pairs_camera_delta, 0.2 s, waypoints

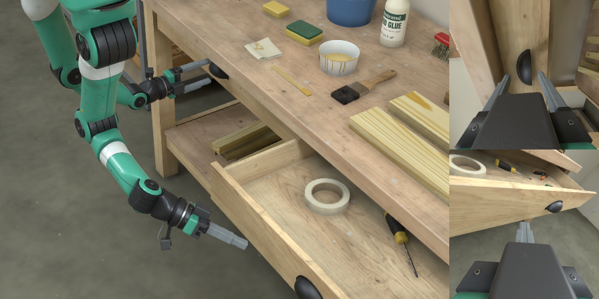R 39 213 1602, 88 45 15, -2 36 -93, 0. L -56 -238 2162, 85 -34 41, 1 77 63, 60. Base. Camera 1947, 0 -78 -63

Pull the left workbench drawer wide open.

R: position x=+0 y=+0 z=+0 | L: position x=+22 y=-8 z=+12 rotation rx=-0.1 ry=-0.2 rz=+0.2 | base forward=+0 left=+0 turn_left=+0.0
